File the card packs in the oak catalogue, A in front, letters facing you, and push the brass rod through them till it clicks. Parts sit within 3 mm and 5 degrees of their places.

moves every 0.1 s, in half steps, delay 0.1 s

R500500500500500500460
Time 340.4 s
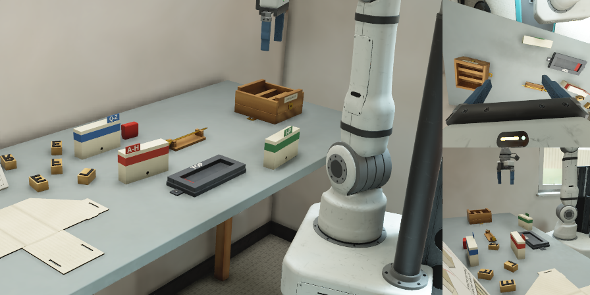C523 R541591652500600500467500406110e585535570

R489504491500508500460
R471512475500522500460
R456518464500532500460
R453520461500534500464
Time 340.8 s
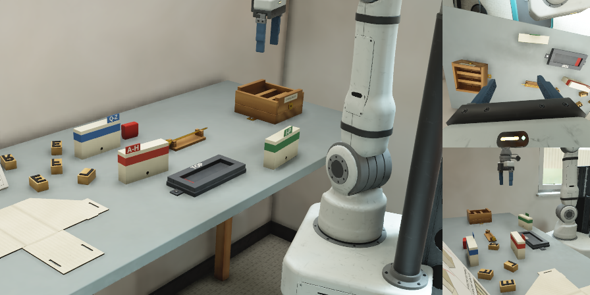C523 R537592648500600500457500410085e585535569

R453520461500534500500
R453520461500536500500
R453520461498536501500
R453520461498536501500
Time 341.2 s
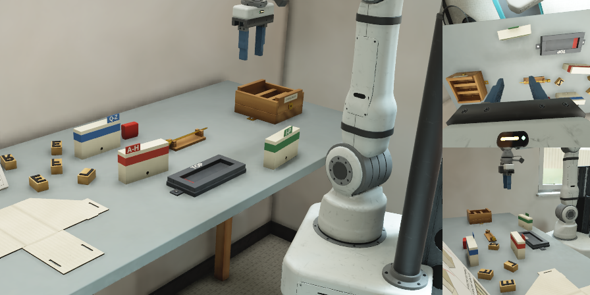C523 R525597639500600500432500427054e585535568

R453520461500536500500
R452520460500536500500
R453520461501536502500
R453520461500534503500
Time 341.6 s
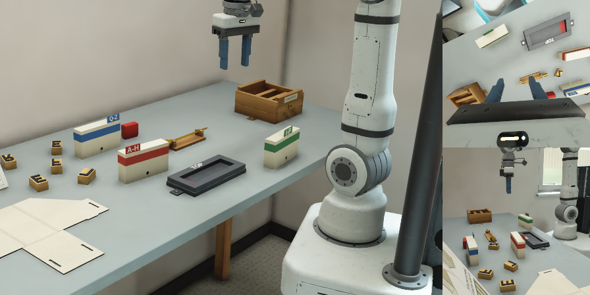C523 R515602630500600501415501448054e584535569

R453520461498534501500
R452520463500536500500
R453520461500536500500
R453520461498536501500
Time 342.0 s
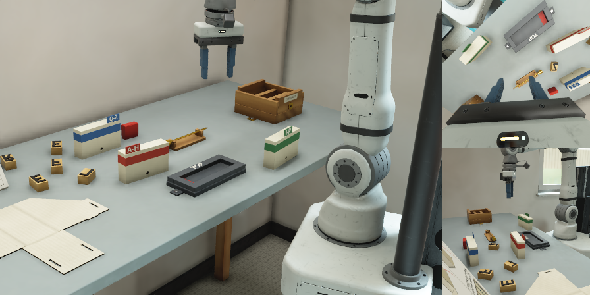C523 R504607622501600501404501472054e581535571

R453520461498536501500
R452520460500536500500
R452518460501534502500
R453518461500534503500
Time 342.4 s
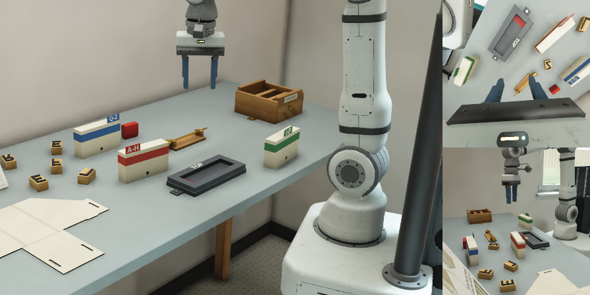C523 R495610614501600501400501495054e577536572

R454520463498536501500
R453522461500536500500
R452522460500536500500
R453520461498536501500
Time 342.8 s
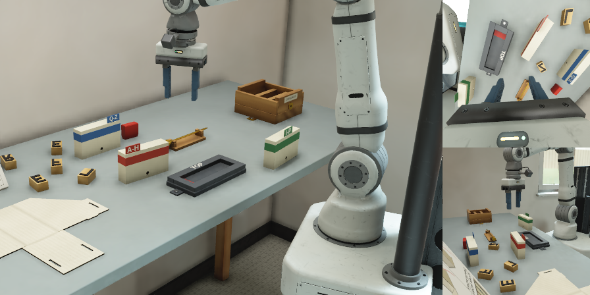C523 R485615606500600501402500522054e570536573

R452520463498536501500
R453520461500536500500
R453520461501534502500
R454522463501534502500
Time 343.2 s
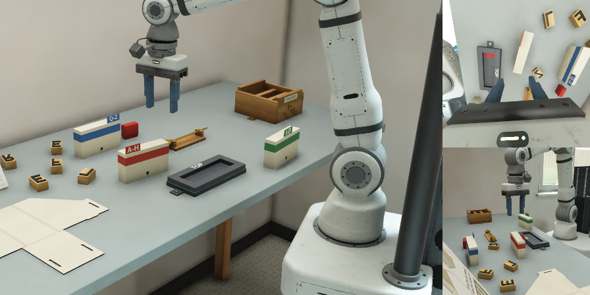C523 R474619597501600500412500547054e562538574

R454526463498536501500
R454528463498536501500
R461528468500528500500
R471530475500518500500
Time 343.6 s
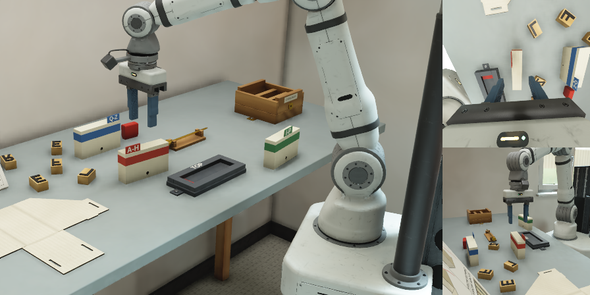C523 R464625590500600500427500568054e553541573

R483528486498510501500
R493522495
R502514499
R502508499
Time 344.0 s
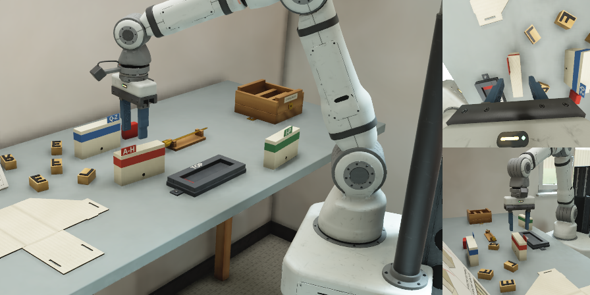C523 R461631587500600500432500573054e548543573

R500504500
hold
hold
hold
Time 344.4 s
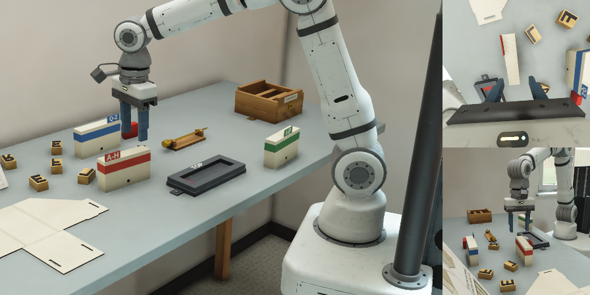C523 R461632587500600500432500573054e548543573

hold
R486500481
R469500461502498499500
R462502453
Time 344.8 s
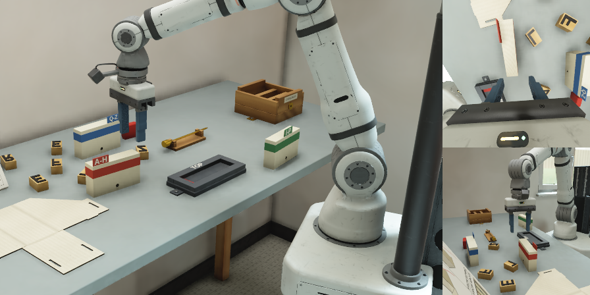C523 R459631584500600500431500573054e547543573

R467502459500498500500
R481500475
R490500488
R495500494
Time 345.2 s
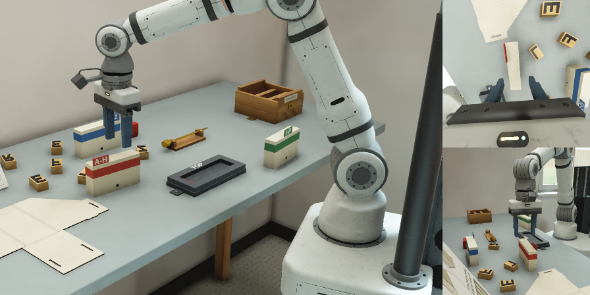C523 R453632577500600500430500572054e541546570

R498500494
hold
hold
hold
R488498486
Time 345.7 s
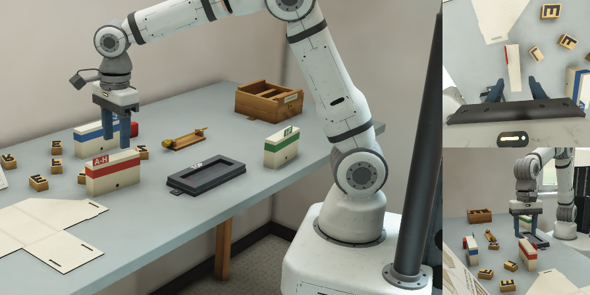C523 R452632576500600500431500572054e541546570

R478498474
R475498469
R479498473
R486498481
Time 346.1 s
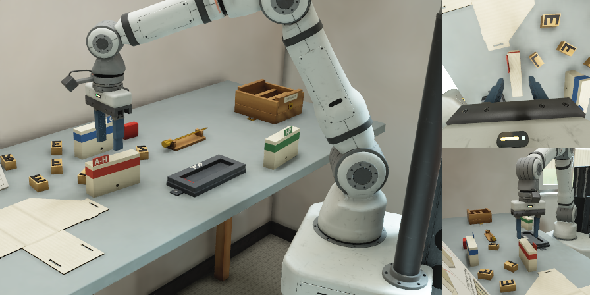C523 R448631571500600500431500572054e537548568

R491500489
R495498494
R496500495
hold
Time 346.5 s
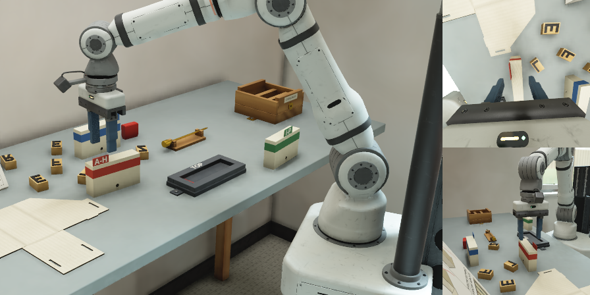C523 R446631569500600500430500572054e536549567

hold
hold
R501522502498502501488
R500544503
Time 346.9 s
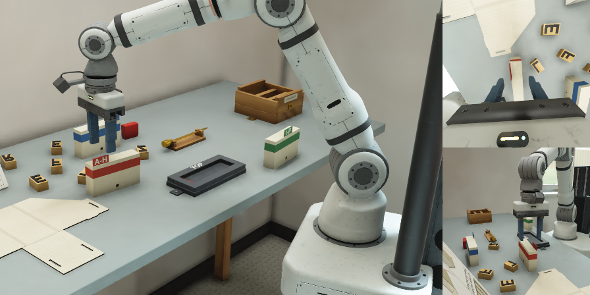C523 R446632568500600500431500572054e536549567

R500554503
R500548500
R502534499
R500518500501500502477
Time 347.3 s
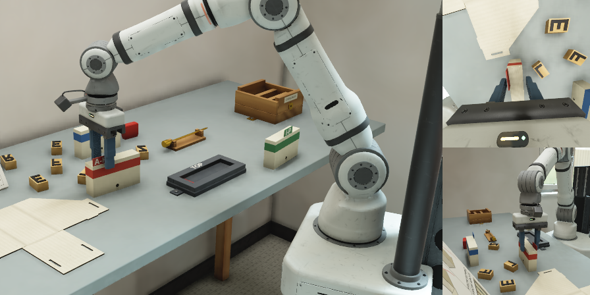C523 R446643569500600500431500573042e532550568

R500506500
R500502500
hold
hold
R504472505
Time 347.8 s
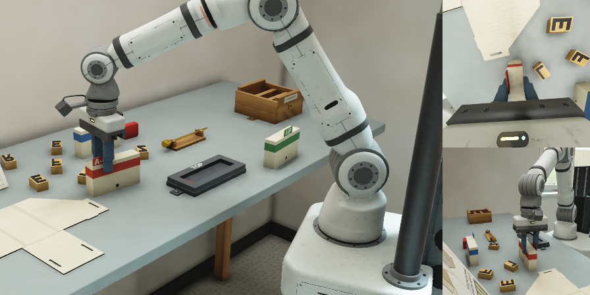C523 R446644569499600500431499572029e532551568

R509440511
R526422533500500500500
R542428554
R556444571502498499500
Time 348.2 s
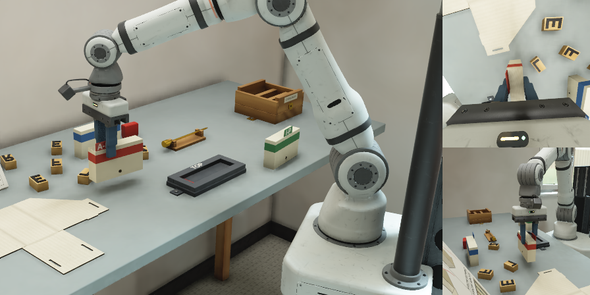C523 R450632574499600500431499572029e541546570

R564462580502496499500
R566478585
R568486587500498497500
R569490586
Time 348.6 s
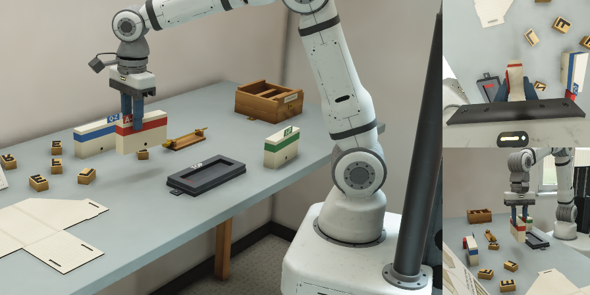C523 R462625589499600500430499571029e550542573

R570490587503498497500
R569490588
R568492587502496499500
R568492587502496499500
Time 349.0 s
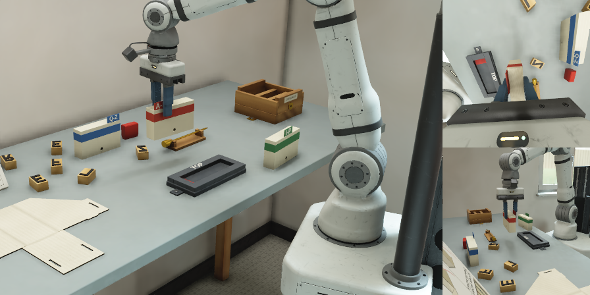C523 R479623610500600501429500570029e562538577

R568492587
R568490587503498497500
R569492588
R568492587502498499500
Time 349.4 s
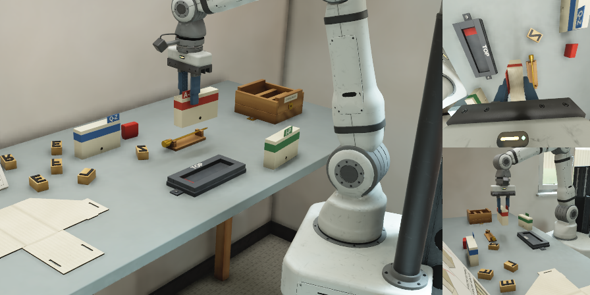C523 R494622629501600501427500569029e568537579

R568490587502496499500
R569490588
R569492588503498497500
R566492588503498497500
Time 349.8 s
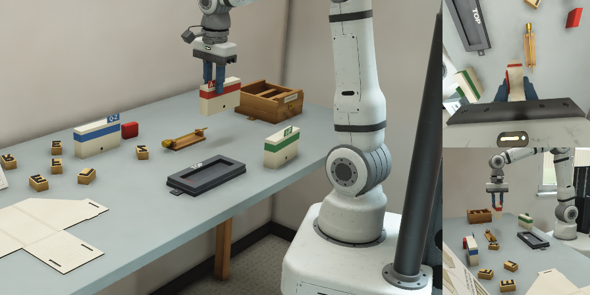C523 R509620647501600502426500567029e571537583

R566490588
R567492590502498499500
R569492588502496499500
R568492587
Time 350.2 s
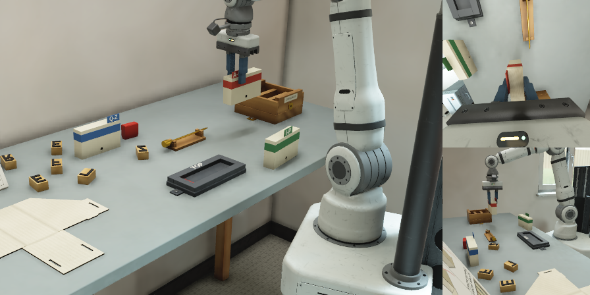C523 R522619664502600503425500566029e572538588

R566492588503498497500
R567492590503498497500
R569494588
R568500587502498499500
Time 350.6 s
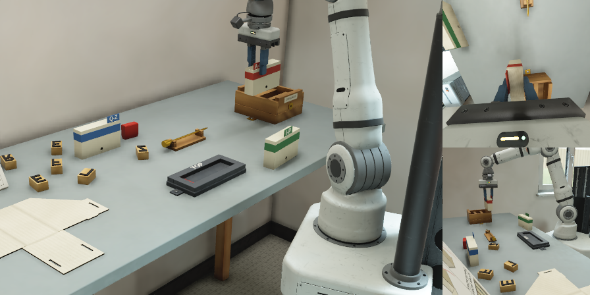C523 R537617683503600504424500565029e572541597

R564508585502496499500
R549518566
R533526541
R514524517
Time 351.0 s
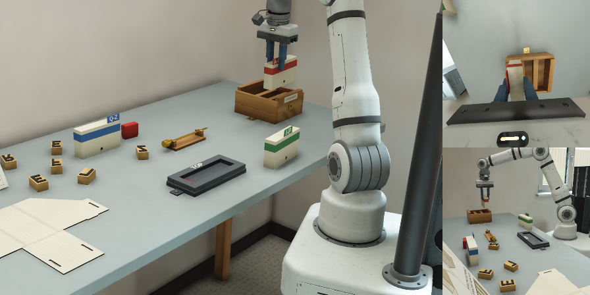C523 R550619700503600504422500563029e574545610

R502516506502500499500
R500506500
hold
hold
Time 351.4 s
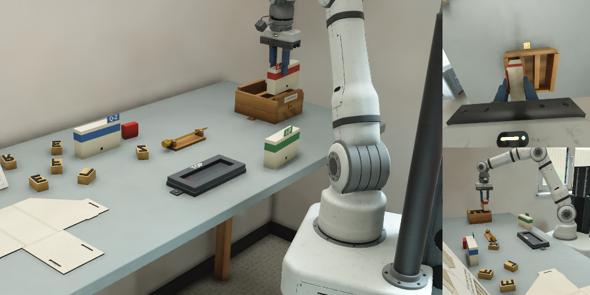C523 R552623702504600504422500563029e574546612

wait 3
R499502498
R500506497502498499500
R500508497
R500508497
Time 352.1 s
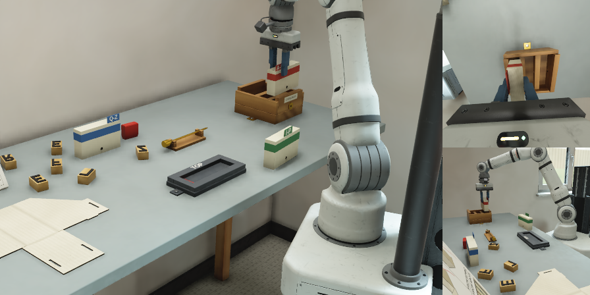C523 R552624702504600505422500562029e574546612

R500508497
R500508497
R500510497
R500510497
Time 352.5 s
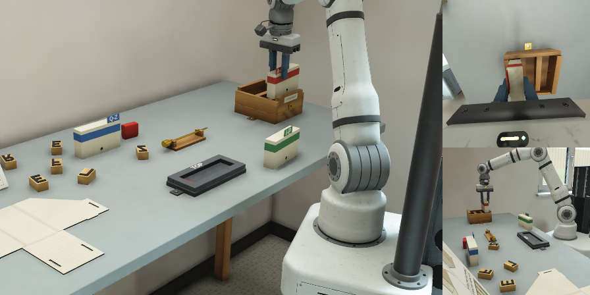C523 R552626701504600505422500562029e574546612

R502508499
R502508499498500501500
R502510499497500503500
R503510500497500503500
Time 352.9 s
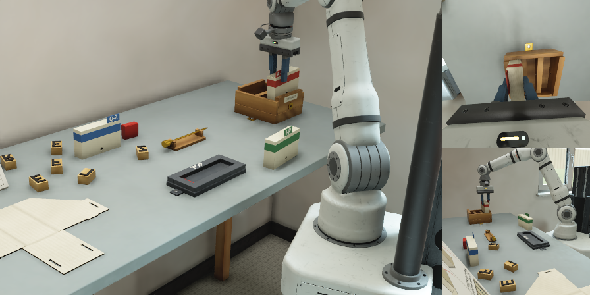C523 R552628701504600504422500562029e574546612

R503508500497500503500
R503508503497500503500
R501508502497500503500
R501510502
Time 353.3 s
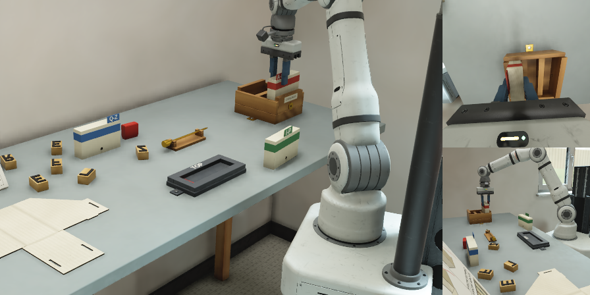C523 R553630701501600502422500562029e574547614

R500508500498500501500
R500508500
R500510500
R500510500
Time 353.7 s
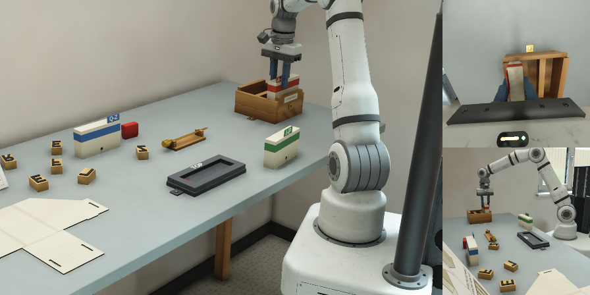C523 R553633702500600500422500562029e574548615

R498510501
R500510500
R500510500
R500508500
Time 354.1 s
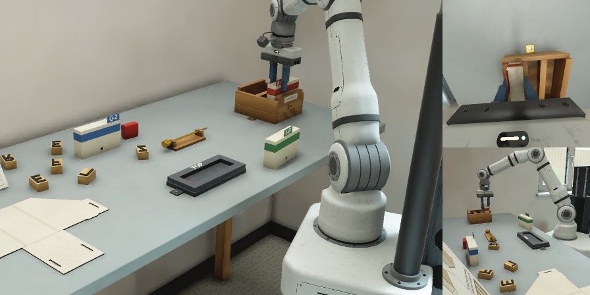C523 R553636702500600500422500562029e574549616

R500506500
R500502500500500500500
hold
hold
R500498500
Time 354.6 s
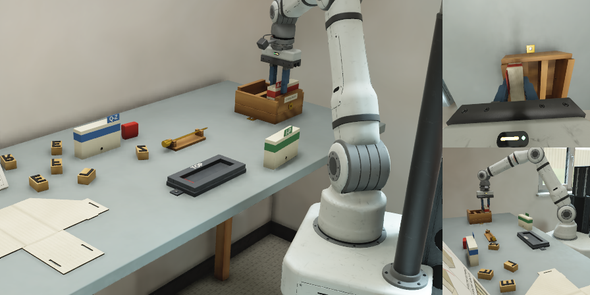C523 R553637702500600500422500562029e574549616

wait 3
R500500500500500500510
R500500500500500500507
hold
hold
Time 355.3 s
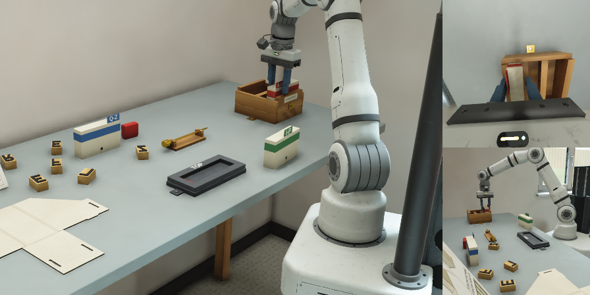C523 R553637702500600500422500562039e574549616

hold
hold
hold
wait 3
R500470500
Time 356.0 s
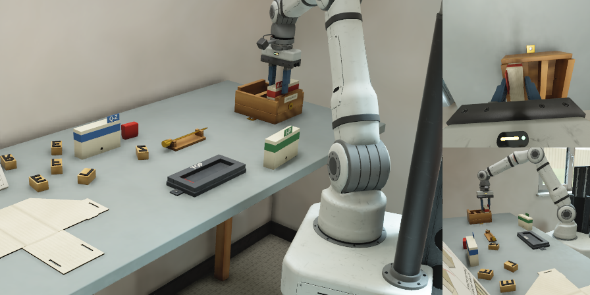C523 R553637702500600500422500562036e574549616

R500438500500500500518
R499412493
R498402483500498500500
R499404459
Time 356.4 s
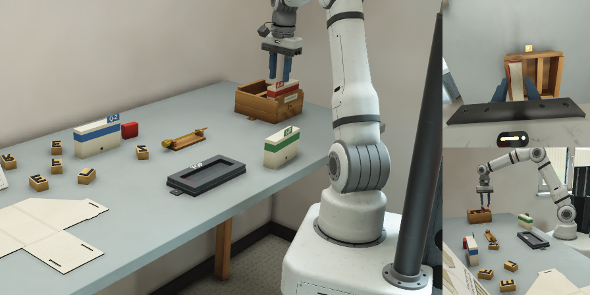C523 R552622701500600500422500562040e575546611

R498420433500498500500
R493452410
R492484396497496500500
R493508392
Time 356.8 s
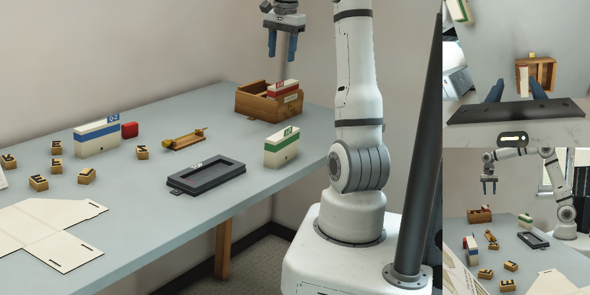C523 R552609688500600501421499561054e577541599

R493522392
R493528392500498500500
R492528393500496500500
R492528393
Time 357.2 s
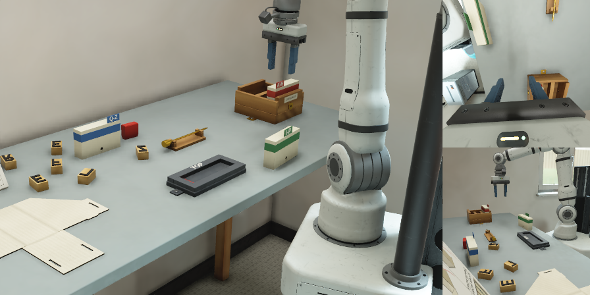C523 R550612664500600500420500559054e582536579

R492528393498498501500
R495528393498496501500
R495530393
R493534395499498498500
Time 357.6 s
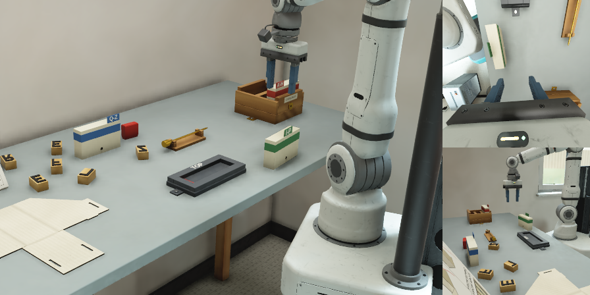C523 R548620638500600500418499557054e592536557

R493536400499498498500
R494536423498498501500
R497534447
R496528474
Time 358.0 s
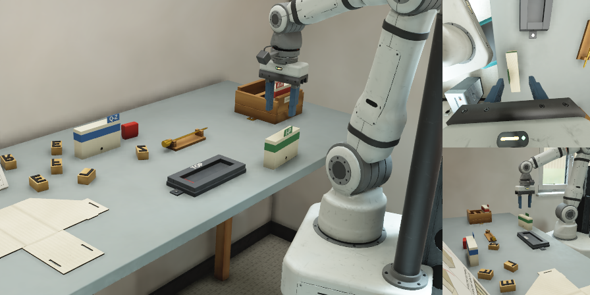C523 R547628619500600500417500556054e600538549

R498520491
R500514500
hold
R500502500
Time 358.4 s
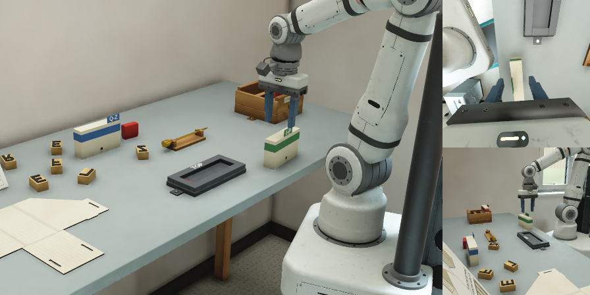C523 R546632617500600500417500556054e600538550

hold
hold
hold
R498522501500498500488
R497544503500498497500
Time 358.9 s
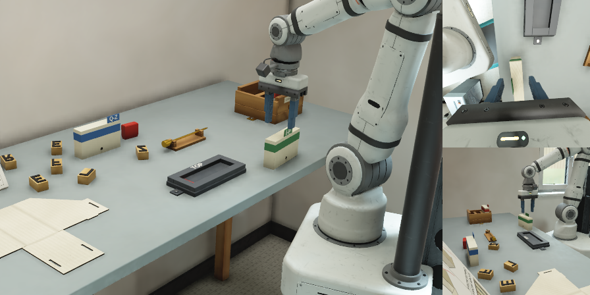C523 R546634617500600500417500556054e599537551

R498550501
R500544500500500500500
R501530502
R501518502500500500477
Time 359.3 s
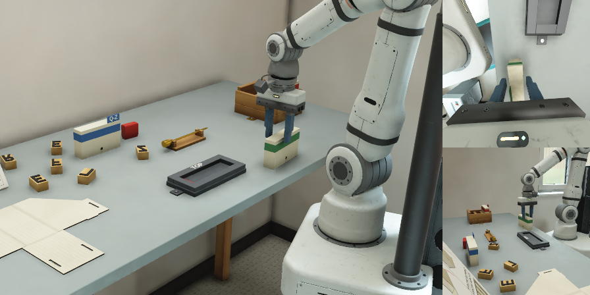C523 R546643617501600500417501555042e596536555

R500508500
hold
hold
R500472503
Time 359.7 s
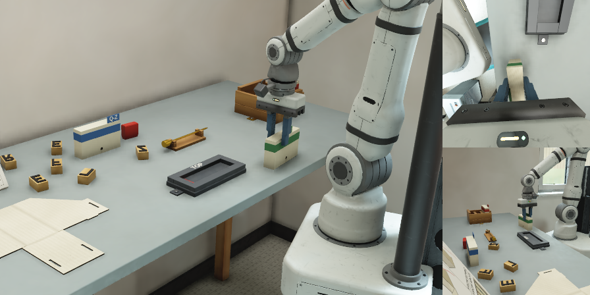C523 R546644617501600500417501555029e595536556

R499442511
R498422534
R496420559500502497500
R494430579499502496500
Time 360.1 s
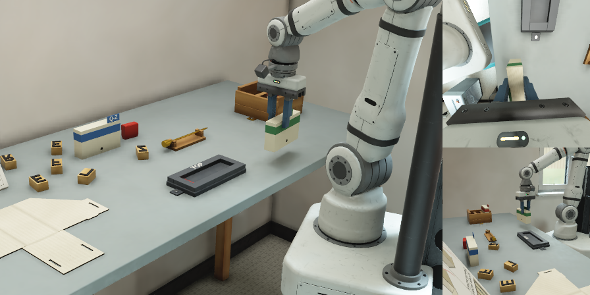C523 R546631622501600500417501556029e596537553

R495444592499502496500
R496456599499502493500
R494464600499502493500
R493470602500502494500
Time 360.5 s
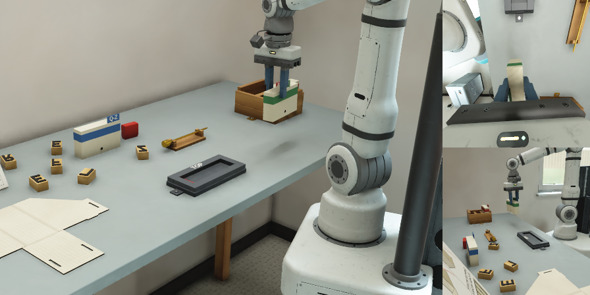C523 R545620642505600498418505557029e588535564

R494470603500502494500
R496470605499502496500
R496472605499504496500
R494472603500502494500
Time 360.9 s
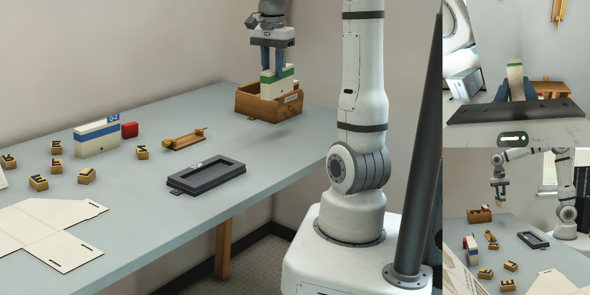C523 R544613668509600496420509559029e577537587

R494472603500502494500
R494472603500502494500
R496476605500502494500
R496490605499502496500
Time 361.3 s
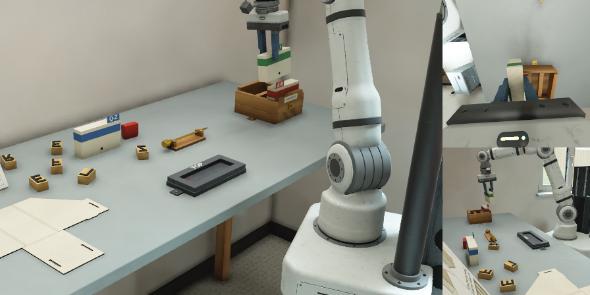C523 R543607687512599495421513560029e572542602

R496508602499502496500
R495540586500502494500
R495566565500502494500
R499570535500502497500
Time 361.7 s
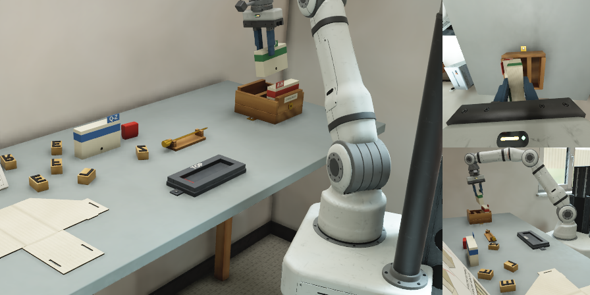C523 R542615709517598494423517561029e564557625

R501560513502502499500
R500536500
R499518498
R502506499
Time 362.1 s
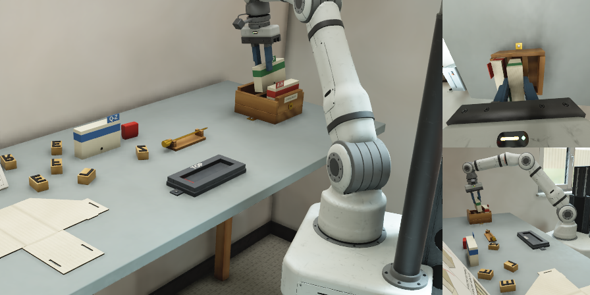C523 R542624711517598494423517562029e564558627

R502500499
hold
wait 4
R500500500
R499506498
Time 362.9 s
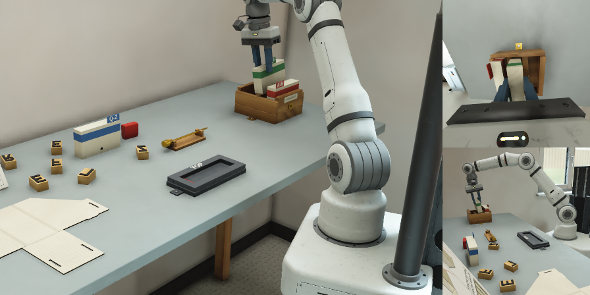C523 R542625711517598494423517562029e564558627

R500510497
R500508497
R500508497
R500508500497502500500
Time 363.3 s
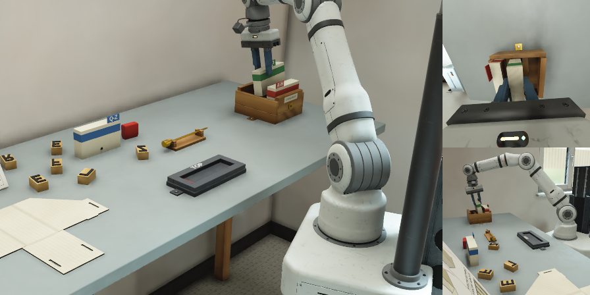C523 R542627710517598494423517562029e564558627

R501508502496502501500
R503508503494502505500
R503506503494500505500
R501508504497500503500
